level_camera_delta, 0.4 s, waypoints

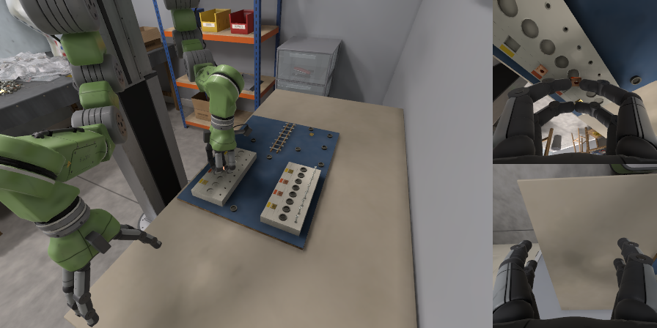R -249 425 185, 16 98 -8, 45 0 90, 126, tips 18 -74 147, 18 74 147, -18 74 147, -18 -74 147. L -97 457 507, -16 98 -7, 40 0 -92, 10, tips 18 13 131, 18 -12 131, -18 -7 128, -18 7 128. Base. Camera 516, -2 66 75, 100 3 0

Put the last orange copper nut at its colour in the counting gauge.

R500500500 L478502511500556500490t500497498i500505497m500501500r500499500 B500500500
